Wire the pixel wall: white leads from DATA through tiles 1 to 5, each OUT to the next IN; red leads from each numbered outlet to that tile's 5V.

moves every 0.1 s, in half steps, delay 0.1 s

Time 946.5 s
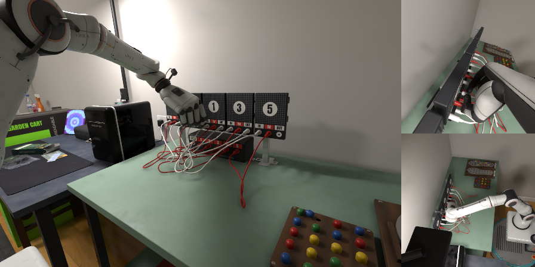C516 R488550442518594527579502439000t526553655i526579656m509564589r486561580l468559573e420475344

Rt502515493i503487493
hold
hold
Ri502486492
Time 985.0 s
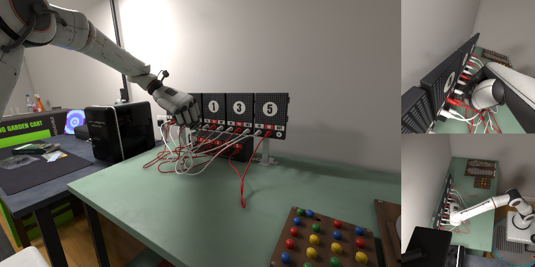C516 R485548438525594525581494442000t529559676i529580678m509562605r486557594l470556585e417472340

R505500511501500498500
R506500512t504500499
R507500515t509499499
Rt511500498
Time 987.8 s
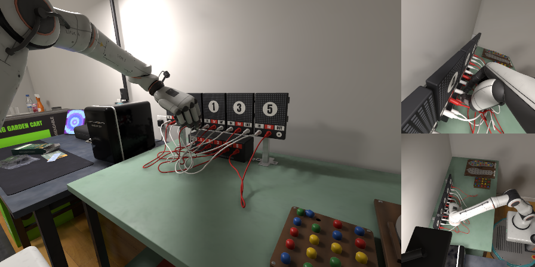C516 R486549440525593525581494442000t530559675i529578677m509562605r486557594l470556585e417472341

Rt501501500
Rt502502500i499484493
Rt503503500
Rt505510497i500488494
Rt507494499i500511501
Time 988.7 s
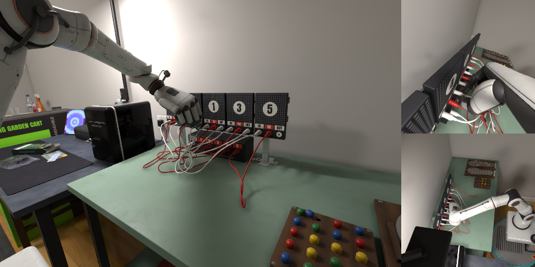C516 R487548439526593525581493441004t537546675i528582676m509562605r486557594l470556585e417472341

Rt491487504i502501501
Rt486490504i501498500
Rt484491503
Rt485492502
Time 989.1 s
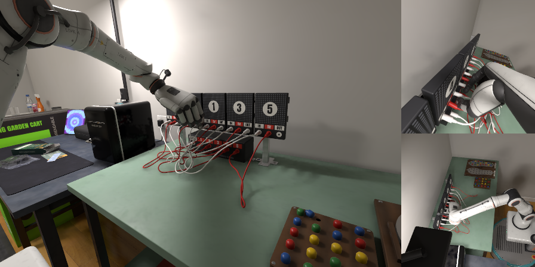C516 R488548439526593526581494441010t537543675i529585677m509562605r486557594l470556585e417472341

Rt492492501
Rt499491502
Rt506489502
Rt505488502
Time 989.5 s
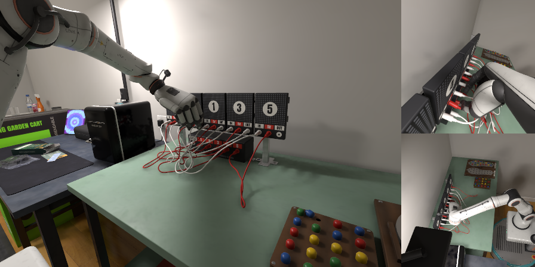C516 R487548439526593525581494441010t523542676i529584677m509562605r486557594l470556585e417472341

R493504503t505488502
R492496501t505488502
R488486496
R481476489502500497500t504489502
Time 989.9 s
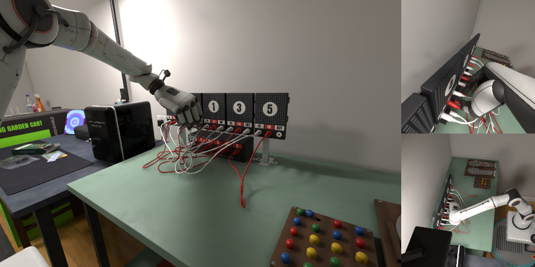C516 R487548438526593525581494441011t526541677i529584677m509562605r486557594l470556585e417472340

R477472484505500496500t504489501
R477478481508500496500t503491501
R480486483508500496500t495495500
R488494489t488499500i501500501
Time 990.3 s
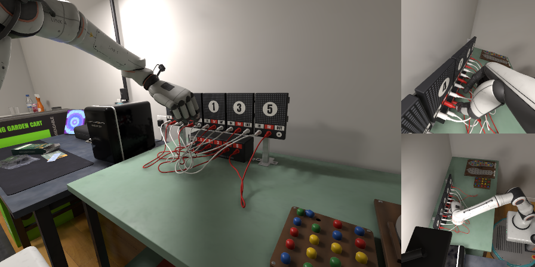C516 R483542436528592529581494441022t531530678i529584677m509562605r486557594l470556585e415468335

Rt486501500
Rt490501500
hold
hold
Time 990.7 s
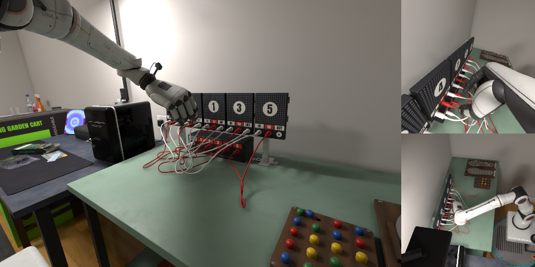C516 R482541434529591531581494441023t519529678i530585678m509562605r486557594l470556585e414467332

R500492490
R501482478504500501500t499500500
R504470464506500502500
R507464453508502503500
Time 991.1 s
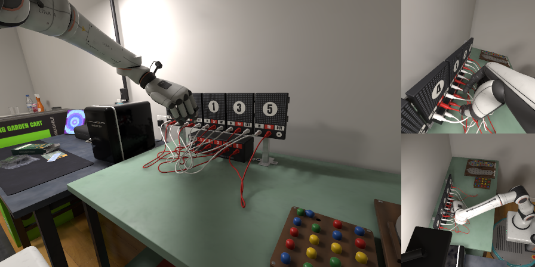C516 R483539432529590531581495441023t516529678i530585678m509562605r486557594l470556585e414466330

R517466446506502502500
R529470442504504501500
R548480436504508501500
R565486433503510500500
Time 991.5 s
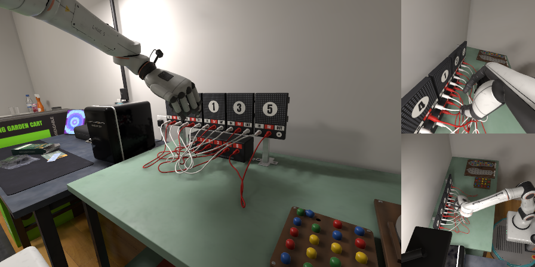C516 R487532421528589536580499440023t515529678i530585678m509562605r486557594l470556585e413461317

R573492432501510498500
R572494434500512497500
R569500441500514497500
R567506447501514496500
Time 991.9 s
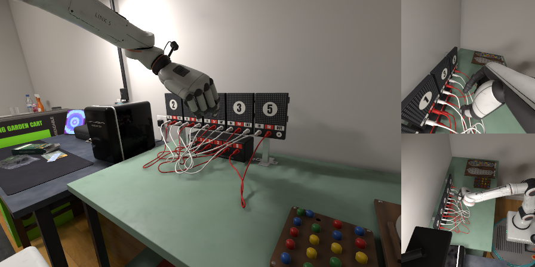C516 R501530408530588536576501435023t515529678i530585678m509562605r486557594l470556585e414459309

R565510451501512496500
R562510451501512496500
R551508460501512496500
R534506473501508496500
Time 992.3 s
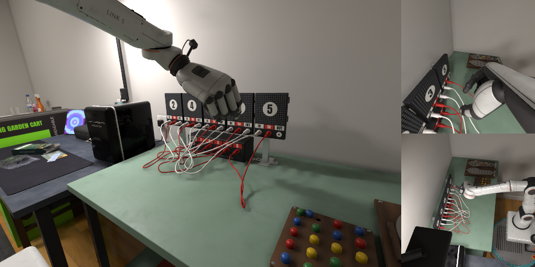C516 R516531396534588534570500429023t515529678i530585678m509562605r486557594l470556585e416459308

R517502487
hold
R497500500500502500500
R497502500
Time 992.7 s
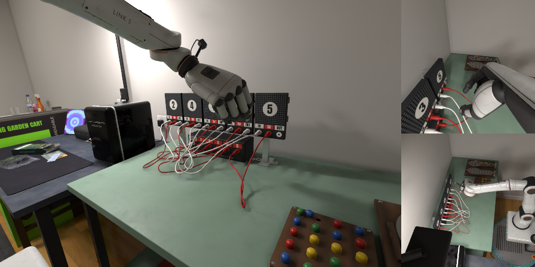C516 R523531391537587533567500426023t515529678i530585678m509562605r486557594l470556585e417459308

hold
Rt502500500
Rt501495500i500509502
Rt502482501i498530504
Rt503467499i495549501
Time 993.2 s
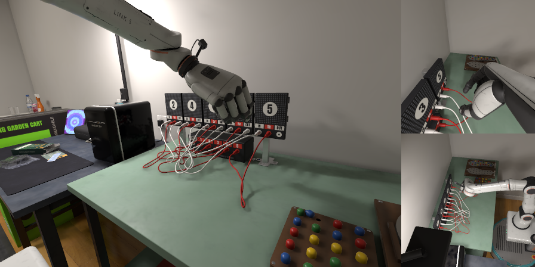C516 R523532391537587533566500425025t516528678i530586679m509562605r486557594l470556585e417459308

Rt505463497i494550497
Rt504472496i494534494
Ri496516496
hold
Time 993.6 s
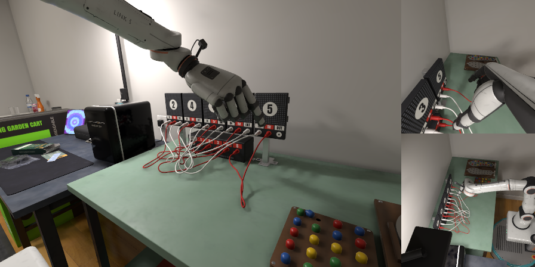C516 R523532391537587533566500425093t521489676i524643678m509562605r486557594l470556585e417459308

hold
hold
R501504491501506498500t500508501i500496501
R507508480501514496500t500514502i500491502
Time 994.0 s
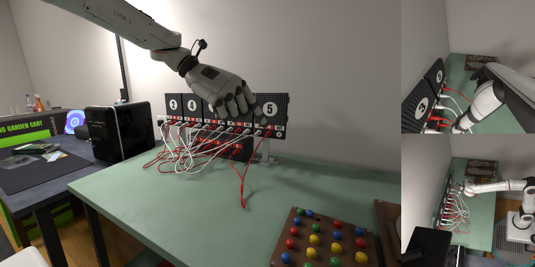C516 R523532391537587533566500425100t521484675i522649676m509562605r486557594l470556585e417459308

R512514469501520496500t500516501i500487501
R518516461501526496500t500513500i500486500
R520518458503530495500t500510500i500488500
R520518458502530494500t500512500i500488500
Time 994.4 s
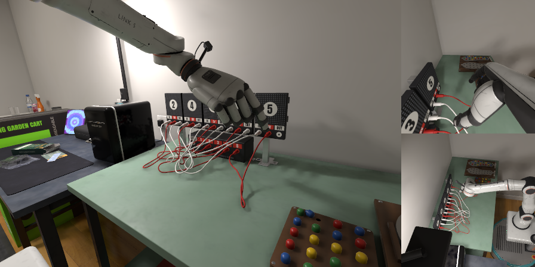C516 R526533386543586529557499418078t521499677i522636678m509562605r486557594l470556585e418460310

R519518457501530496500t500514500i500486500
R520518458501530496500t500511500i500487500
R520518458502530494500t500510500i500487500
R521518456502530494500t500509500i500488500
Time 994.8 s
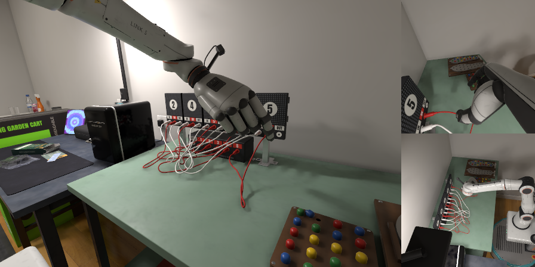C516 R532537375552583519535499406052t521516677i522617678m509562605r486557594l470556585e422461313

R520520458502528494500t500509500i500488500
R519524460501528496500t500509500i500488500
R519528460499530494500t500510500i500489500
R519534460497530493500t500510500i500489500
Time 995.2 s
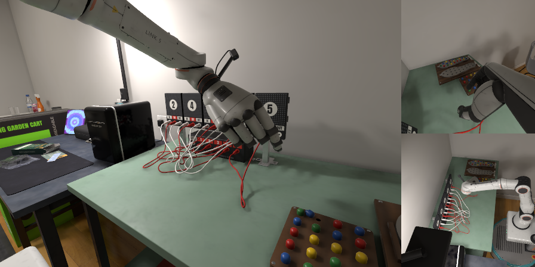C516 R537541366558581510517500401036t521526677i522604678m509562605r486557594l470556585e426463316

R519538460497528493500t500511500i499495500
R519538460499530494500t500509500i500495500
R519536460500530493500t500504500
R519538460497530493500i500498500
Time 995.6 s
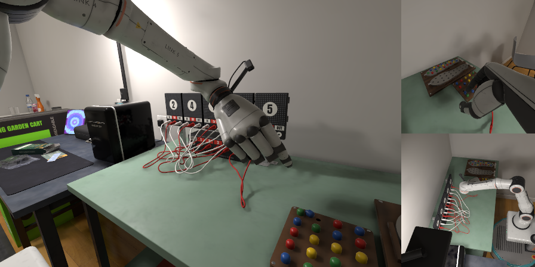C516 R542549355562578494492499400017t521540677i522593678m509562605r486557594l470556585e434466322

R519538460497528493500t500507498i500492498m500500498r500500498l501500498
R518538461499528494500t500502500i500499500m499500500r499500500l501500500
R515528469501522496500t500505499i500495499m500500499r500500499l500500499
R511520478500516497500t500498501i500503501m500500502r500500501l500500501
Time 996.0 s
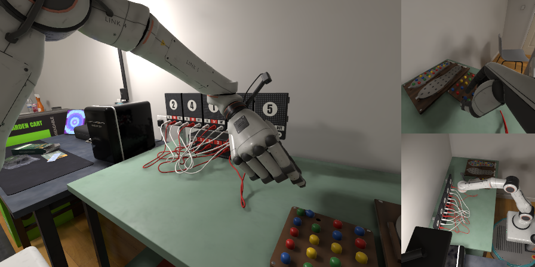C516 R547557345563575480470499404008t522545676i522587677m509562604r486557593l470556584e442472327

R504510488m500500501
hold
R497500500i499501500
hold
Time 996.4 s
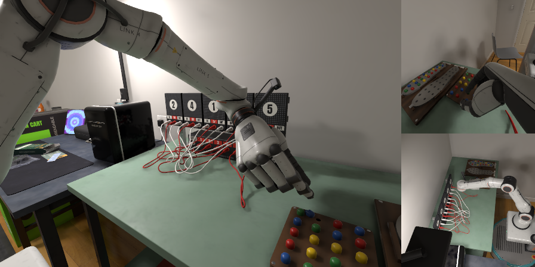C516 R549560342562574475463499407011t522543677i522589678m509562605r486557594l470556585e445474328

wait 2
R493506503500500497500
R490514507
R485522514500500497500i501501500m499500500
R482526514499500494500
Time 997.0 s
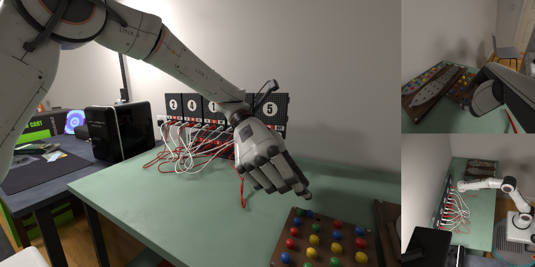C516 R548561343563573475464500407011t522543677i522590678m509562605r486557594l470556585e445474329

R483524513
R489516509
R494508505
hold
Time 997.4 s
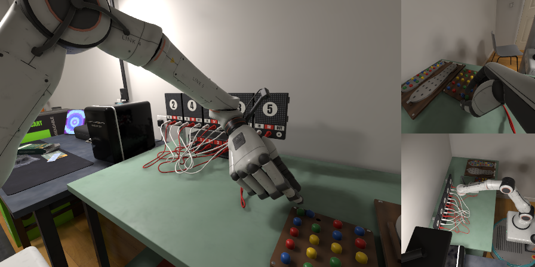C516 R546565346565571475464500407012t521543677i523590678m508562606r486557594l470556585e445476331

hold
hold
R498500496499494502500t500502500
R499498494499488504500t500508498i501494498m499500498r500500499l500500499
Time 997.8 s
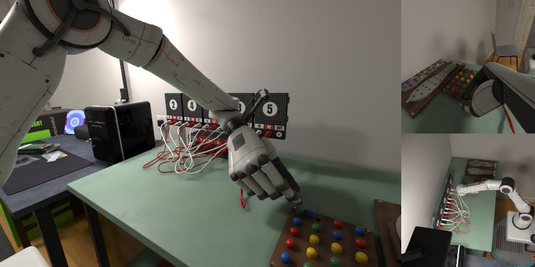C516 R546566346565572475464500407012t521543677i523590678m508562606r486557594l470556585e445476331

R500496493500480510500t500502500i500499500m499500500r499500500l501500500
R503494492498474513500t500505499i501497499m499500500r500500499
R501496491498472513500t501512496i502490497m500500497r500501497l501500497
R501496491500472514500t500498501i500501501m499500500r500500501l500500501
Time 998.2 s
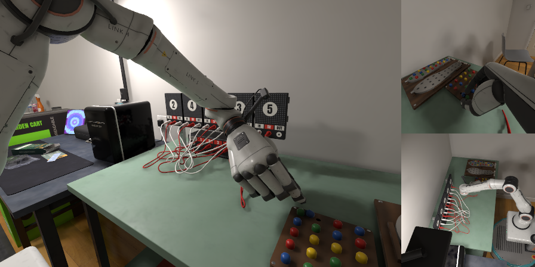C516 R546566345562577484480497402005t522548676i524586677m507562605r486557593l470556584e442472327

R503494492500472514500t500501500i500501500r500500501l500500501
R503494492498472513500t501505499i501495499m500500498r500501498l500501498
R503494492498472513500t500495501i501503501m500500501r500500501l501500500
R504494491498472513500i499505502r500500501l500500501
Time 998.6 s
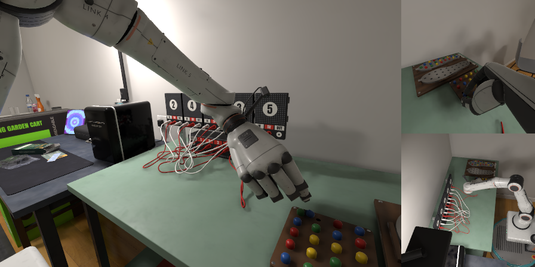C516 R547565344557582495499495400000t522552675i525583676m507562604r486557593l470556584e438467320

R504494491500472514500t499491502
R504496491500472514500
R503494492498472513500m499500500
R503496492498472513500i501501500
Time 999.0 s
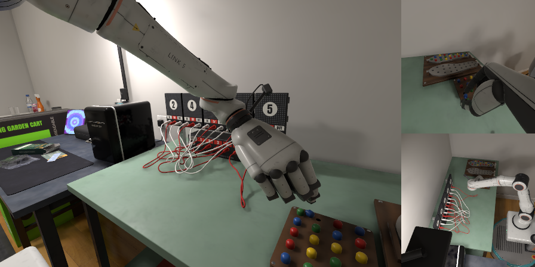C516 R548564343546589507523495403008t521546677i524587678m507562605r486557594l469556585e433464314

R505494493498472513500
R506496492498472513500
R503496492500472514500
R505496493499472512500i499500500
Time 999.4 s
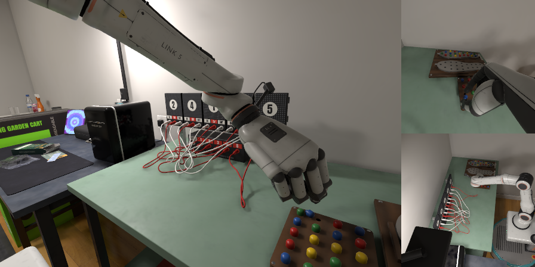C516 R549564341534593514544497410008t522545677i526587678m506562606r486557594l469556585e430462309

R505496493499470509500m499500500
R503498495498470506500
R502498494496470502500i500501500
R502500494494470501500i501501500
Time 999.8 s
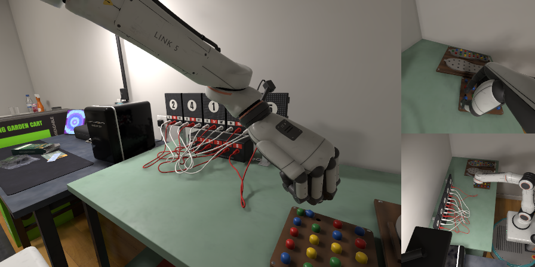C516 R550563340524595518561500421008t522545677i525587678m506562606r486557594l469556585e427460305

R505500493497470500500m499500500
R503500495497470500500
R503498495497470500500m499500500
R503500495497468500500i501501500m499499500
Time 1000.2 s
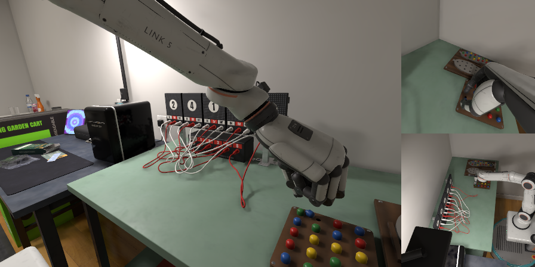C516 R551563339518596521580498440008t521545677i526587678m505562606r486557594l469556585e424459301

R503502495496468502500m498499500
R502500497496470502500
R502500497497470500500
R503500495497470500500i501501500m499500499
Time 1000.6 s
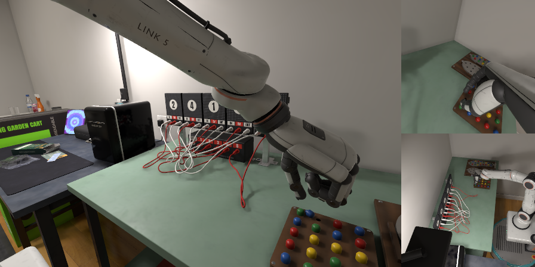C516 R552563338511597521592498460008t521545677i528587678m504562606r486557594l469556585e423459299

R503502495496468502500m498500499
R502502497496468502500
R502500497498470503500
R504500498499470502500i501501501m498500500
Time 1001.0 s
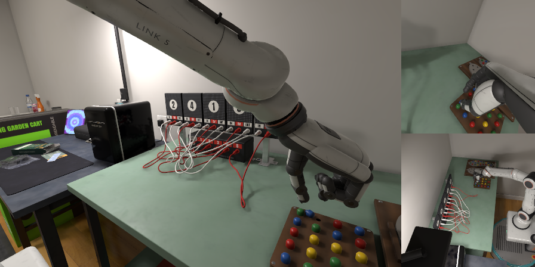C516 R553563337504598520599499483008t521545677i529586677m502562606r486557594l469556585e424459298

R502502497503472502500
R501504496508476503500
R503504495513478502500
R503504495517478504500i499501500
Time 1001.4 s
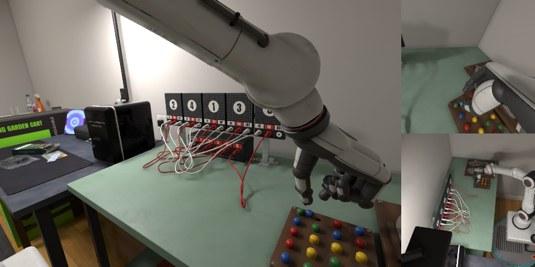C516 R554564336498597523600501503008t522545677i531587678m501562606r486557594l469556585e426459297

R502504494519478504500
R503504495519478504500
R505506493521476505500
R506506492521474505500
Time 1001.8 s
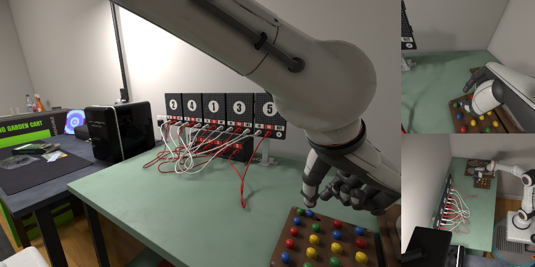C516 R555564335491594533598503517008t521545677i530587678m501562606r486557594l469556585e432461295

R506506492521474505500
R505506493519474504500r499500500
R505506493518474506500
R506506492518474506500
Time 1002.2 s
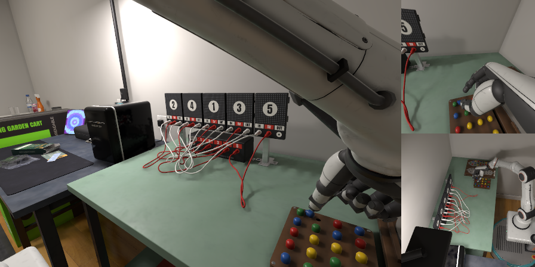C516 R556565334479588544592502539008t521545677i530587678m501562606r485557594l469556585e443465292

R503508492517476504500
R501508496514480505500
R500504497509486504500
hold
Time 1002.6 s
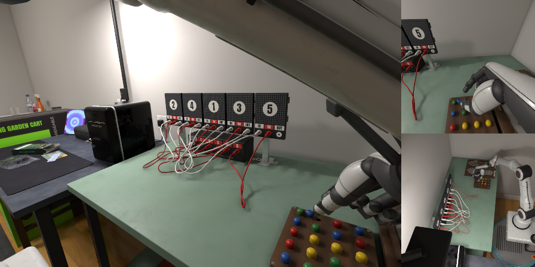C516 R557566332469582548584500554008t521545677i530587678m501562606r485557594l469556585e454471289

hold
R497500500
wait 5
R498502503
hold
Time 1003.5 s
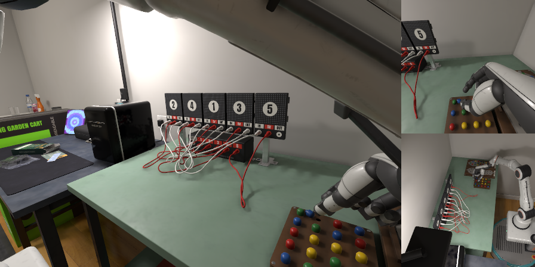C516 R557566332468581549583500555008t521545677i530587678m501562606r485557594l469556585e456472288

hold
hold
R492502501499504502500
R487504501496510502500
R483506503493516503500
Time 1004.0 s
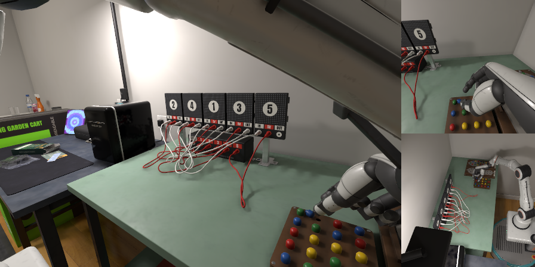C516 R556566333468581549584501554008t521545677i530587678m501562606r485557594l469556585e456472289

R479510505492520504500
R478510506491524506500
R478510504489524505500
R482508502490518503500
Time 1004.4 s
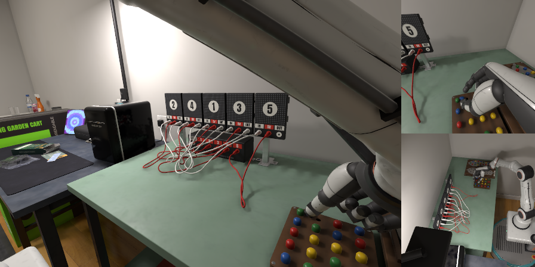C516 R554568333471582549590506543008t521545677i530587678m501562606r485557594l469556585e448467290

R488506503493512503500
R493504503
hold
hold
